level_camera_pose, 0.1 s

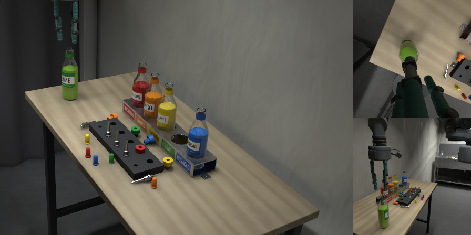R -313 645 1654, 0 100 0, 97 0 23, 45. Camera 883, 4 49 87, 100 -9 0
R422661663500600500597500523045

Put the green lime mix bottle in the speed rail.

R421663664500600501597500523045
